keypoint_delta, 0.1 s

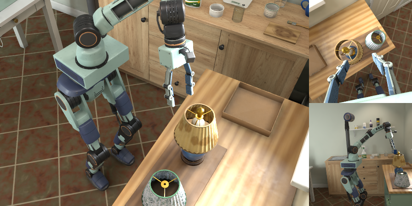R 89 794 712, 13 95 -29, -73 -10 -67, 77. Base. Camera 1174, 0 76 65, 100 0 0

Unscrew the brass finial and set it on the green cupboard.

R542497484487503515485513533 B500500500
